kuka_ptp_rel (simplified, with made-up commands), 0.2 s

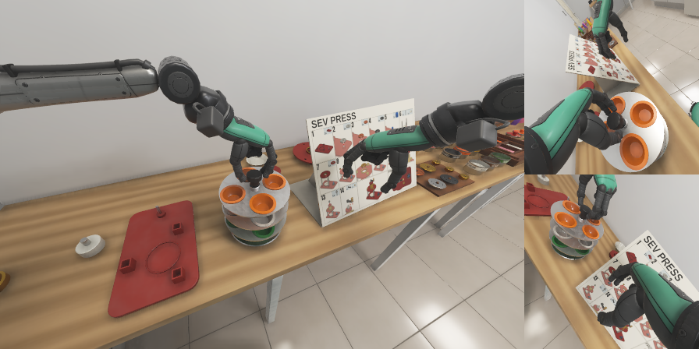R joints 102 82 -81 121 102 -64 -6, 446 -236 177, 0 0 -100, 70 72 0, 64, tips 15 8 125, 23 86 125, 6 86 126, -10 40 66, -22 39 59. L joints 121 44 -101 112 107 -53 0, 452 19 187, 0 1 -100, -42 91 1, 37, tips 15 -21 124, 24 -73 125, 7 -73 125, -10 -41 63, -21 -40 57. Torso joints 236. Base. Head 0 32. Camera 149 0 437, 77 0 -64, 0 -100 0

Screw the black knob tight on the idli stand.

R: PTP_REL {A1 -0.01, A2 -0.04, A3 -0.01, A4 -0.06, A5 -0.01, A6 0.01, A7 -0.02}
R: GRIP(63.3)
L: PTP_REL {A1 5.70, A2 -1.76, A3 -4.22, A4 5.16, A5 -13.76, A6 -1.64, A7 31.31}
L: GRIP(37.3)
L: SET_ring({ring_x 0.0, ring_y -0.2, ring_z 1.4})
L: SET_little({little_x -0.5, little_y -0.1, little_z 1.4})
